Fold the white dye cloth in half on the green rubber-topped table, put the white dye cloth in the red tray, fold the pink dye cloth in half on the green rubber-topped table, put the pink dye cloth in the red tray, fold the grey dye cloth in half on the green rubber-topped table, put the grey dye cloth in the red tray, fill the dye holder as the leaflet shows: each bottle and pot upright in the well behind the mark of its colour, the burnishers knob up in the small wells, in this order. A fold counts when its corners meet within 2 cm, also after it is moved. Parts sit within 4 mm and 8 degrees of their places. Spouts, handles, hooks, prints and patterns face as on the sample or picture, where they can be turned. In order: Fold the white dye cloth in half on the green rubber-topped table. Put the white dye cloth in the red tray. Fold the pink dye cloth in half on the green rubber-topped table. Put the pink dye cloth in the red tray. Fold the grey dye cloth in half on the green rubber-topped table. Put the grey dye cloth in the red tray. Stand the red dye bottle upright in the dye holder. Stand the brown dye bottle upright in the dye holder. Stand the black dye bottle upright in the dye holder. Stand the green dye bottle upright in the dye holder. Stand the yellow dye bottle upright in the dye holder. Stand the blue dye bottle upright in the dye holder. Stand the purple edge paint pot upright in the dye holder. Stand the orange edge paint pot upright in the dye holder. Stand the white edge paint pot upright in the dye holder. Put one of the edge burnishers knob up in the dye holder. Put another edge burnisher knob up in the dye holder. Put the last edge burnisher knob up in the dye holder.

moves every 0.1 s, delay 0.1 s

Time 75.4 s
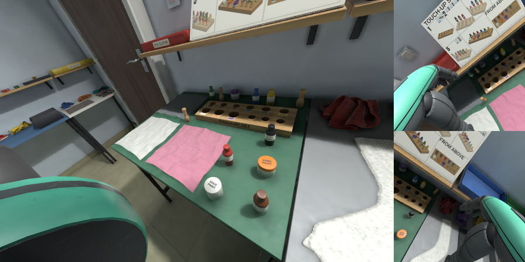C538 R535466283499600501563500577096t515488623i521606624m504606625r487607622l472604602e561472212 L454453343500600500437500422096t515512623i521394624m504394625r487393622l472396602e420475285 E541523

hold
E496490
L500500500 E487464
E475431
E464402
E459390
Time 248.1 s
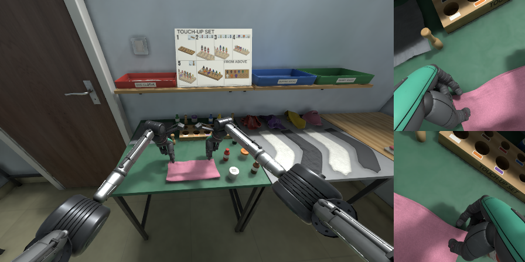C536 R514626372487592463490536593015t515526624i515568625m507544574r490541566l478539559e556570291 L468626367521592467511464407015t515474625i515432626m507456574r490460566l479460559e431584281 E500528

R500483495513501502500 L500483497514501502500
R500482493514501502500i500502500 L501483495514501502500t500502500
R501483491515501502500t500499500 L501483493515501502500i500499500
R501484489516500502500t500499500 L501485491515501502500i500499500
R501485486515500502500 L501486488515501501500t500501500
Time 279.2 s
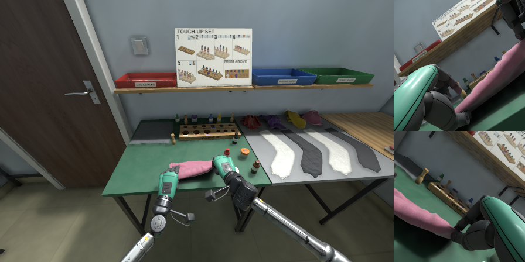C536 R518622350486582556479443579000t516539625i516552626m506545563r490543556l478541551e592595245 L476629346509557582494582443021t515478624i515428626m506456574r490460566l479461559e421607224 E500528

hold
hold
R500500503498500499500 Lt500498500i500503499
R499500506496500499500 Lt500494499i500508498m500500499r500500499l500500499
R498500508495501499500 L500500499t500500501i500501500m500500501r500500501l499500500
R498501508495501499500 Lt500496500i500504500m500500499r499500500
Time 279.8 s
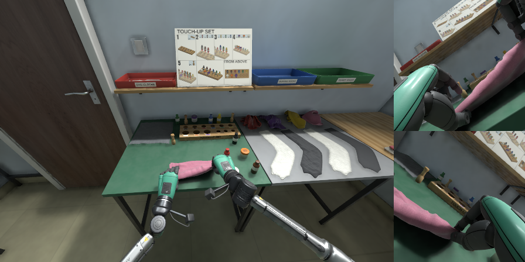C536 R518622352487584552479446581000t516539625i516552626m506545563r490543556l478541551e592594249 L476629346509557582494582443016t515476624i515433624m506456573r490460565l479461559e421607224 E500528

R498502507494501499500 L500500498t500501501i500499501m500500501r500500501l500500501
R498503507493501498500 Lt500498500i500501500
R498503506492501498500 L500500499t501493499i501506499m500500499r500500499l501500499
R499504504491501498500 L500500499t500495500i500505500m500500501r499500500l501500500
R499506502491502498500 L500501498t500496500r499500500
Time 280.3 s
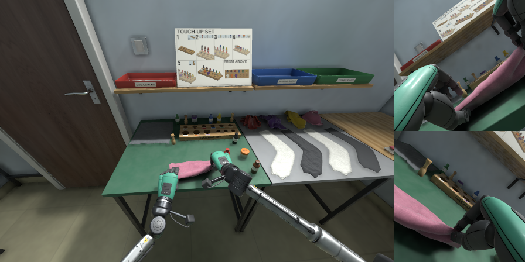C536 R517624355490590542480457588000t516539625i516552626m506545563r490543556l478541551e590592256 L476629345509557582494582443011t516472624i516435625m506456573r490460566l479461559e421606224 E500528

R499506501491502498500 Li499500500m500500501
R499507500491502498500e496495512 L500500499t500492498i501507498m500500498r500500498l500500499
R499508500491501498500 L500500499t499497500i500504500m499500500r501500500l499500500
R500508501492501498500 L500501498t499497501i500502501l500500501
R500507500492501498500 Lt500499501i500501501m500500501r500500501l500500501
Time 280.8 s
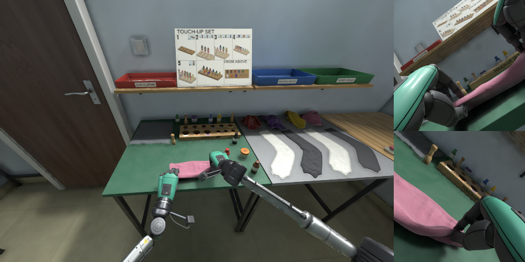C536 R517628355494596528481471594000t516539625i516552626m506545563r490543556l478541551e588590260 L476630344509557582494582443002t515466623i516441624m506456573r490460565l479461559e421606224 E500528

R500506498493501498500 L500501499t500496500i500503500
R499506497494501499500 L500501499t501496499i501505499l500500499
R500506497495501499500 Lt501490497i502510497m500500497r500499498l501500498
R500505497495501499500 L499501499t502485494i503515494r500500497l501500497
R500503498 Lt501486495i502514495m500500497
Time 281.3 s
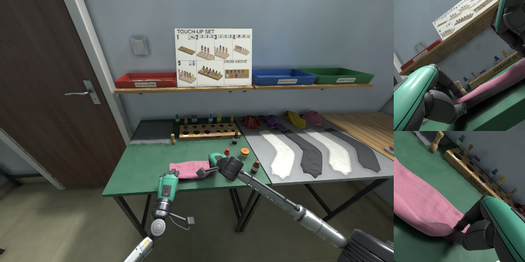C536 R517632354497599516482483597000t516539625i516552626m506545563r490543556l478541551e585590263 L476631344509557582494582443000t516462624i517446624m506456574r490460566l478461559e420606223 E500528

L500500499m500500497r500500497l501500497
R500500500 Lm500500497r500500497
Lt501485495i502513494m500500497l501499498
Li502514494m500500497r500500497l500500498
Lm500500497l500500498
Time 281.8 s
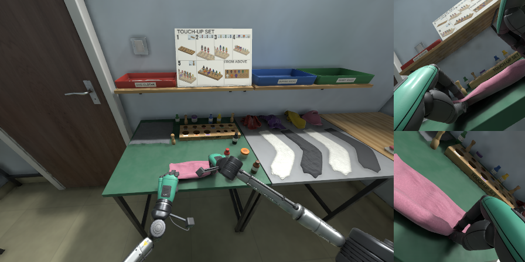C536 R517632353498599514483486597000t516539625i516552626m506545563r490543556l478541551e585590264 L476631343509557582494582443000t515461624i516447625m506456568r490460561l479460555e420606223 E500528

Li503514494m500500497r500499497l500500498
Li503515494m500500497l500499498
Rt501521492 Lm500500497r500499498
Rt501516494i503486495m500500502r500499502l500499501 Lt501485494m500499498r500499498l500499499
Rt500508497i501494498m500500506r500499503l501499503 Ll500499499
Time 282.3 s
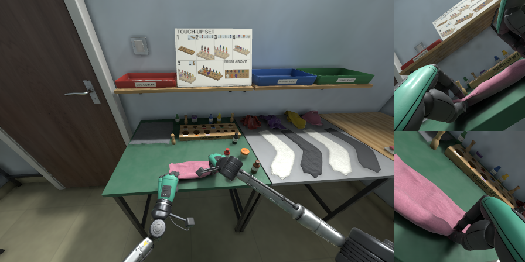C536 R517632353497599514483486597000t516539625i516552626m506545563r490543556l478541551e585590264 L476631343509557582494582443000t516461624i518447625m506456564r490459557l479460552e420606223 E500528

Rt499497499i499507500m500497509r500498508l501498507 Lm500499499r499499499
Rt498502499i498501500m500499508r500499505l500499505 Lr499498499l500499499
Rt499497499i498507499m500500506
R500499499t500499499i500502499r500500502l500500502
Rt500494500i499507500
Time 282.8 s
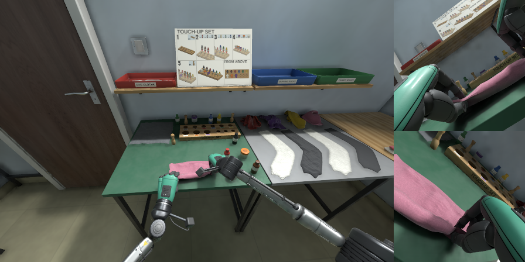C536 R517632353497599514483486597000t515537624i516556626m506543573r490541563l478540557e585590264 L476631343509557582494582443000t516461624i518447625m506455563r490457556l478458551e420606223 E500528

Rt500492500i499509500
Rr500500502l500500501
hold
hold
hold
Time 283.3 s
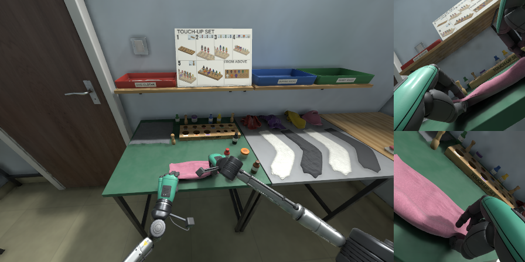C536 R517632353497599514483486597010t515529624i515565625m506544574r490541566l478539559e585590264 L476631343509557582494582443000t516461624i518447625m506455563r490457556l478458551e420606223 E500528

hold
R500496500499501500500
R500492500498501500500
R499489500498500499500
R499489500498500499500
R499489501497500500500
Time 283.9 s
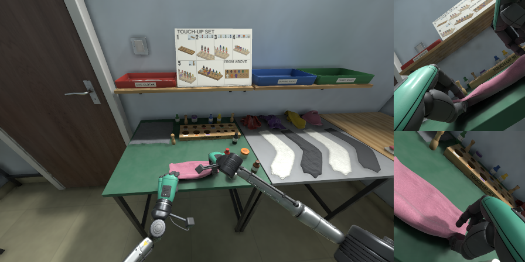C536 R517629353498599511483489598011t515529624i515565625m506544574r490541566l478539559e585589265 L476631343509557582494582443000t516461624i518447625m506455563r490457556l478458551e420606223 E500528

R500489501t500502500i500498500
R501491503500500500500t500503500l501500500
R502492506503500500500t501508498i501493498m500500498r500500498l501500499
R501494509504500501500t500503500i500497500m500499500r500499500l501500500
R501496510504500501500t500503499i500497499
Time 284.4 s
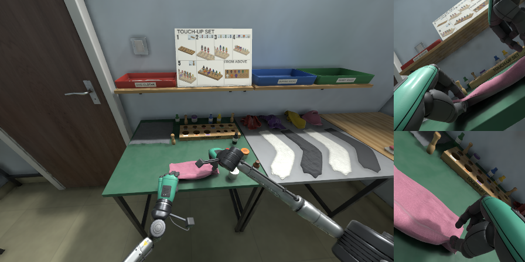C536 R517624355498599512483488598004t515534623i516561624m506544573r490541565l479539559e585588267 L476631343509557582494582443000t516461624i518447625m506455563r490457556l478458551e420606223 E500528

R501498510504500500500t499498501i499502501m500500501l500500501
R501499509503500500500t500499500i500501500
R500499506t501505499i501495499m500501499r500501499l500500499
Rt500500501i500500501m500500501r500501500l500499500
Rt500501500i499500500m500500501
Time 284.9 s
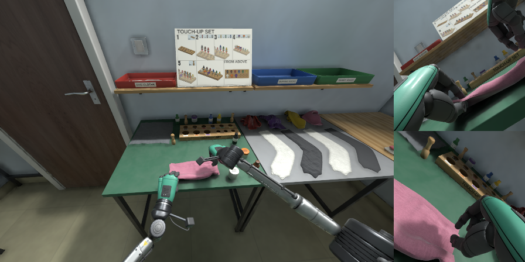C536 R518623360497599516483483597000t515536623i516559624m506544574r491540565l479539559e584587268 L476631343509557582494582443000t516461624i518447625m506455563r490457556l478458551e420606223 E500528

R501500499t501506498i501495498m500500498r500500499l500500499
Rt500499500i500499500m500500499r500500501l500501500
R500501501499501500500t500504499i500496499m500500499r499500500
R498502503498501500500t499497502i499504502m500500501r499500501l500500501
R498502504497501500500t500497501i500502501m500500501
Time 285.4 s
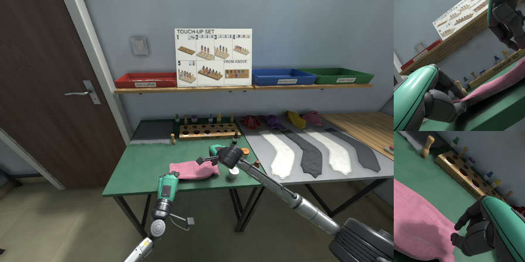C536 R518624360498599515484485598000t515538623i516557624m506544573r490540566l479539559e583587268 L476631343509557582494582443000t516461624i518447625m506455563r490457556l478458551e420606223 E500528

R497503504497501500500t500502499i500498499m500500499r500500499l500500499
R498505504496502499500t500501500i500499500m500500501r501500500l501500500
R498508504495502499500i500499500
R499509504495502499500t500505499i500496499m500500499r500500499l500500499
R499510503496502499500t500502501i500498501m500500501r500500501l500500501
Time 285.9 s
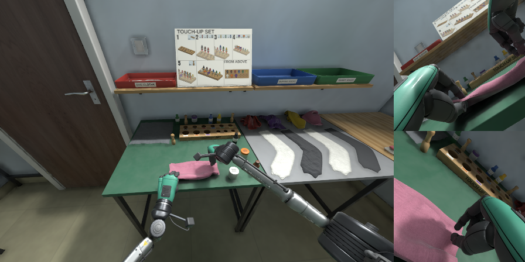C536 R517628362499600507487493599000t515538624i516557625m506544574r491540566l479539559e579587271 L476631343509557582494582443000t516461624i518447625m506455563r490457556l478458551e420606223 E500528

R499510502t500503501i500498501
R500511501t500501501i500498501m500500501r500500501l500500501
R501510500t500503500i501495500
R500508500t500507497i501492497m500500499r500500499l500500499
R500505500t501514495i502485495m500500497r500500497l501500497
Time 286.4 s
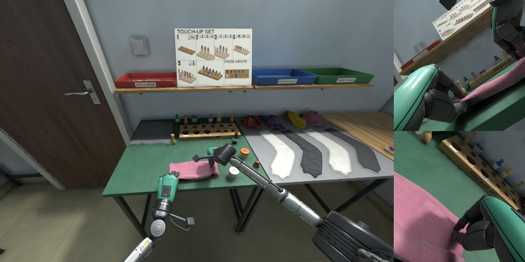C536 R517632362499600505488495599000t515541625i516554626m506544574r490540566l479539560e577588271 L476631343509557582494582443000t516461624i518447625m506455563r490457556l478458551e420606223 E500528

Rt501514495i502486494
Rt501505499i501495499m500500497r500500497
Rt501503499i501497499m500500497r500500497l500500498
Rm500500497l500500498
R500500500t500504498i501496498m500500497r500501498l500501498
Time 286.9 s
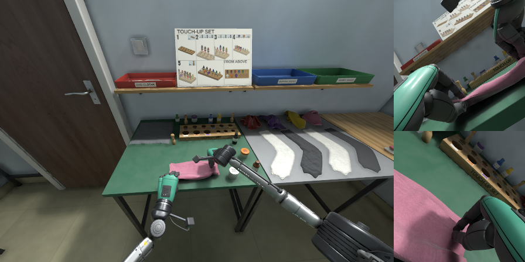C536 R517633362499600506488494599000t515540625i517551625m506544569r491540562l479539556e577588271 L476631343509557582494582443000t516461624i518447625m506455563r490457556l478458551e420606223 E500528

R500501500t500503499i500499500m500500499l500501500
Rt500503499i500501500m500500502r499500502l500500502
Rt500504499i500499500m500500504r499500503
R500501500t501511497i501493497m500500502r500500502
Rt501517495i502487495m500500499r500501499l500500499
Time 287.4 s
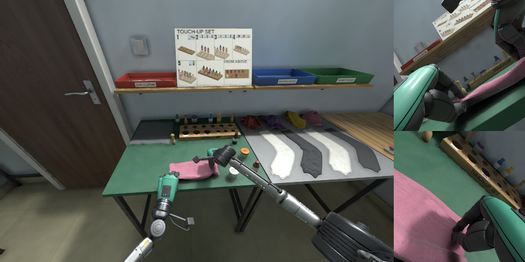C536 R517634362499600506488494599000t515540625i517551626m506543571r490541563l479540557e577588271 L476631343509557582494582443000t516461624i518447625m506455563r490457556l478458551e420606223 E500528

R500501500t502521493i503482492m500500497r500500497l501501498
Rm500500497r500500497
R500501500m500500497r500500497l501501498
Rt503519493i503481492m500500497r500501497l500500498
Rm500500497l500500498
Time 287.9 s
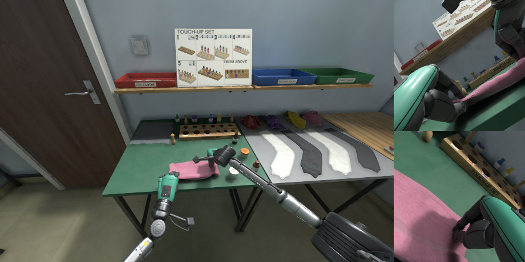C536 R517634363499600506488494599000t514543625i517552626m506544567r490541559l479541554e577588271 L476631343509557582494582443000t516461624i518447625m506455563r490457556l478458551e420606223 E500528

Rm500500497r500501497l500500498
Rt503519493l500501498
Rm500501498
Rr499501499l500501499
Rm500501499
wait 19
R500502501
R500502502
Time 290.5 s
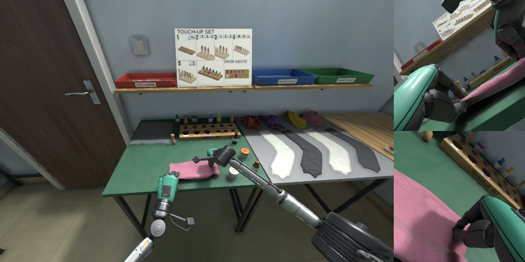C536 R517634363499600506488494599000t514544625i517552626m506545563r489543556l478542551e577588271 L476631343509557582494582443000t516461624i518447625m506455563r490457556l478458551e420606223 E500528

R500501504
R500501505
R500501505
R500501504
R500501504
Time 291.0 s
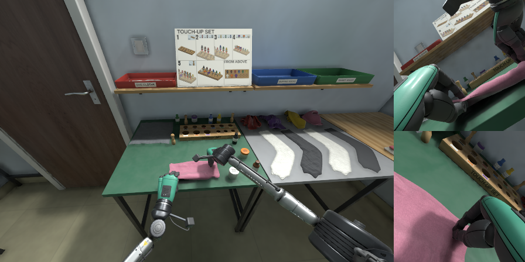C536 R516634364499600505488494599000t514544625i517552626m506545563r489543556l478542551e575588272 L476631343509557582494582443000t516461624i518447625m506455563r490457556l478458551e420606223 E500528

R500501504
R500501504
R499501504
R499502504
R499501504
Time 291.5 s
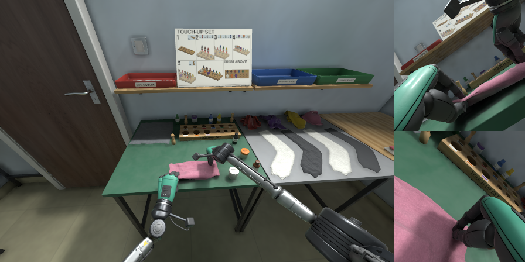C536 R516634367499600506488494599000t513544625i518552626m506545563r489543556l478542551e574587274 L476631343509557582494582443000t516461624i518447625m506455563r490457556l478458551e420606223 E500528

R500501504
R500501505
R500501504
hold
hold
